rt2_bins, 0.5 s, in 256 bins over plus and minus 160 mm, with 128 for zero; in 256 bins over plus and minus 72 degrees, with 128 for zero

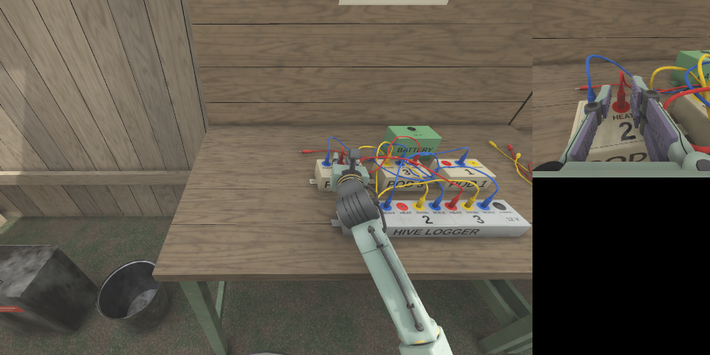R 810 -229 96, 97 -16 -17, -16 -99 1, 26. Base. Head 0 40. Camera 242 0 501, 76 0 -64, 0 -100 0

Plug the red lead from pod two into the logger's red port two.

0 90 153 173 134 153 133 199 128 128 128 128 128
